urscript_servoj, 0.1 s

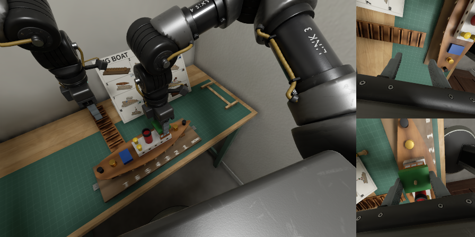R joints 113 10 -109 116 -67 14 90, 433 -70 169, 1 0 -100, -96 -27 -1, 55. L joints 118 15 -115 98 -69 25 -83, 530 130 217, 0 0 -100, -96 -26 0, 57. Torso joints 710. Base. Camera 120 -25 599, 58 -20 -79, -33 -94 0
servoj([1.9733, 0.1665, -1.9026, 2.0308, -1.1643, 0.2376, 1.5756]) # right
rq_move(127) # right
servoj([2.0617, 0.2592, -2.0149, 1.7092, -1.2001, 0.4322, -1.4511]) # left
rq_move(122) # left
set_torso([0.710])
set_base([0.000, 0.000, 0.0000])

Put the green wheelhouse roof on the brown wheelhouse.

servoj([1.9728, 0.1666, -1.9026, 2.0316, -1.1642, 0.2363, 1.5761]) # right
rq_move(153) # right
set_base([0.000, 0.000, 0.0003])
